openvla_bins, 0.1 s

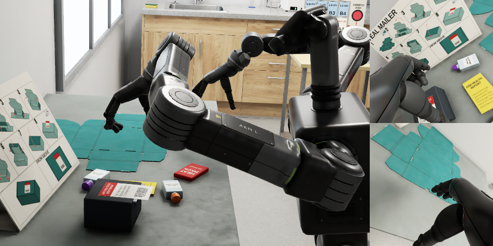R 91 -57 1835, -4 95 30, -99 -8 9, 96, tips 15 -12 123, 21 106 124, 4 106 125, -13 107 122, -28 104 102. L -132 10 1419, -4 95 30, 99 8 -9, 85, tips 15 12 123, 18 -105 124, 4 -70 116, -13 -74 119, -27 -87 108. Base. Camera 1490, 4 -95 -30

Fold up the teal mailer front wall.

128 128 128 128 128 128 255 128 128 128 128 128 128 128 128 128 128 128 128 128 128 128 128 128 128 128 128 128 190 128 128 128 127 128 128 128 129 124 128 128 120 128 133 114 128 128 128
